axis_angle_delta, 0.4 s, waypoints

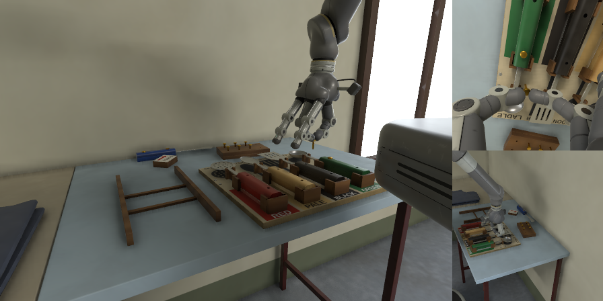R 506 117 93, -4 7 -100, -56 82 8, 4, tips 0 -16 158, 30 112 167, 0 12 161, -30 111 167. Camera -166 371 248, 97 -2 -26, -3 -100 -2

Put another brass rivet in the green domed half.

position: -8.5 -5.1 0.5; rotation: -0.31 0.95 0.03 0.6; gripper: 0.0; thumb: 0.0 0.2 -0.1; index: 0.0 0.0 0.0; middle: 0.0 -0.4 -0.2; ring: 0.0 0.0 0.0
